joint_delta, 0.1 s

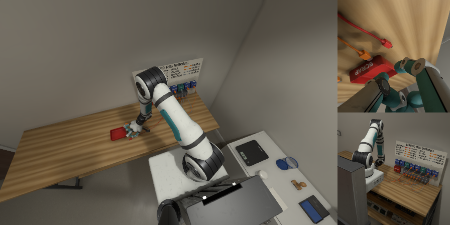R joints -21 55 109 -94 -39 24, 472 332 83, -7 65 -76, -9 75 66, 36, tips 0 28 100, 15 -5 147, 16 20 108, -15 19 106, -15 -5 147. Torso joints 875. Camera 11 166 949, 53 -19 -83, -33 -95 0

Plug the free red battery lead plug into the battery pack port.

R484527474487496499499t500500500i500500500m500501500r500500500l500500500
